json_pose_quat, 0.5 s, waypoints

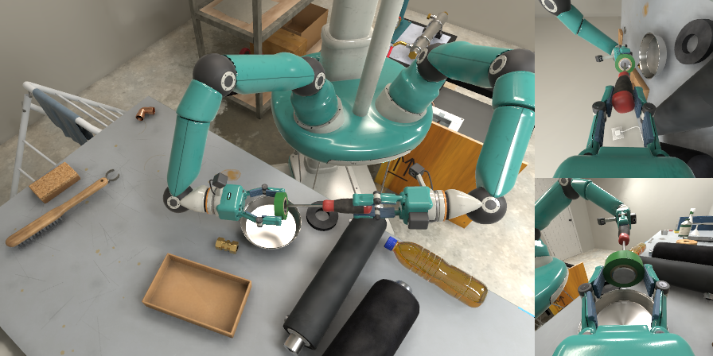R 448 -346 122, 29 96 5, 96 -29 -1, 60. L 502 -181 169, -28 -93 -22, 14 19 -97, 31. Camera 846 -436 814, -57 9 -82, 16 99 0
{"right": {"position": [0.448, -0.346, 0.122], "rotation": [0.432, -0.556, -0.409, -0.580], "gripper": 0.060}, "left": {"position": [0.502, -0.181, 0.169], "rotation": [0.066, -0.146, -0.769, 0.619], "gripper": 0.031}}

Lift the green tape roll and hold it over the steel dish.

{"right": {"position": [0.450, -0.339, 0.124], "rotation": [0.434, -0.554, -0.410, -0.580], "gripper": 0.051}, "left": {"position": [0.497, -0.192, 0.166], "rotation": [0.067, -0.146, -0.768, 0.620], "gripper": 0.000}}
